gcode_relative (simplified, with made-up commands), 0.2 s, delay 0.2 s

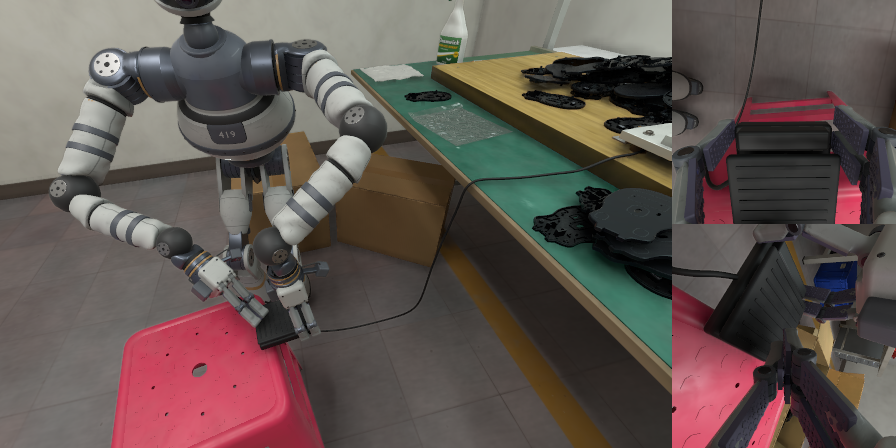R 471 76 606, 45 69 -57, 31 48 82, 0. L 448 175 564, -4 14 -99, 97 25 0, 91. Camera 864 249 1174, -77 2 -64, 6 100 -4

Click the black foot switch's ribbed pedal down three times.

T1 G91 G1 X-3.9 Y-38.4 Z15.0
T2 G91 G1 X3.1 Y-11.4 Z9.0 A-0.4 B-0.1 C0.0 S81.8
